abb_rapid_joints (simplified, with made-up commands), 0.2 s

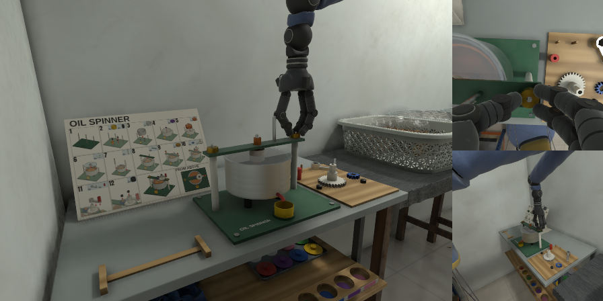R joints 112 39 -122 112 -67 9 -87, 715 -223 207, 0 1 -100, -39 -92 -1, 15, tips 0 -20 175, 15 18 178, -15 18 178. Torso joints 747. Base. Camera 348 505 353, 65 -72 -25, -75 -66 -4
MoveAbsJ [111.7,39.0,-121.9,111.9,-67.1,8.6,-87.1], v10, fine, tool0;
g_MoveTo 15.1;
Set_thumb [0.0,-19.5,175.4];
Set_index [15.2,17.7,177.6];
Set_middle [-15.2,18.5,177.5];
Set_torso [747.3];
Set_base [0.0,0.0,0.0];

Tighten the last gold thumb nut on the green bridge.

MoveAbsJ [110.1,39.4,-119.8,111.5,-68.8,8.0,-63.1], v50, fine, tool0;
g_MoveTo 0.0;
Set_thumb [0.0,-17.6,175.4];
Set_index [15.2,15.0,176.6];
Set_middle [-15.2,15.3,176.5];
Set_torso [748.8];
